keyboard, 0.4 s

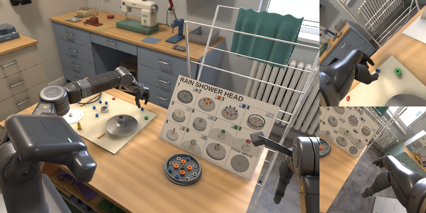R 329 493 373, 0 100 0, 55 0 84, 96, tips 15 -12 123, 21 106 124, 4 106 125, -13 107 122, -28 104 102. L -66 698 988, 0 100 0, -67 0 -74, 16, tips 15 -26 124, 15 -69 126, 6 -44 74, -10 -40 66, -21 -39 59. Base. Camera 748, 2 58 81, 100 -3 0

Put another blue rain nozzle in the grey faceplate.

L> a1 f22 s1
